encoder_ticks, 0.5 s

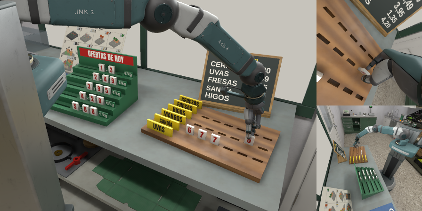R joints 72 84 44 33 -38, 263 -662 58, -40 6 -91, 71 -61 -35, 12, tips 15 28 124, 15 66 126, 6 43 74. Torso joints 844. Base. Camera -441 -326 567, 87 -1 -49, 0 -100 2
2870,3002,2544,2419,1620,12,15,28,124,15,66,126,6,43,74,844,0,0,2048

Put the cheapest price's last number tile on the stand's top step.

2870,3024,2523,2417,1619,2,15,34,124,16,57,126,6,43,74,844,0,0,2048
